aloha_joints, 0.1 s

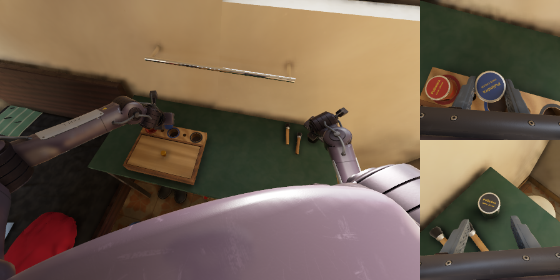R joints -21 28 29 101 -17 -72 74, 372 -599 98, 18 -54 -82, -95 -32 1, 64. L joints 71 28 -95 82 -40 -32 111, 624 47 122, 55 -18 -82, -31 -95 0, 43. Torso joints 808. Base. Camera 120 -21 723, 49 -14 -86, -27 -96 0
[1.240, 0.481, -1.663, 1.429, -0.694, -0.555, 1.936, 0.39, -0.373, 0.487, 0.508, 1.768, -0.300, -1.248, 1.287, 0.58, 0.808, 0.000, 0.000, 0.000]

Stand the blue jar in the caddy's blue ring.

[1.226, 0.506, -1.677, 1.521, -0.684, -0.594, 1.951, 0.30, -0.373, 0.488, 0.506, 1.767, -0.298, -1.247, 1.288, 0.58, 0.809, 0.000, 0.000, 0.000]
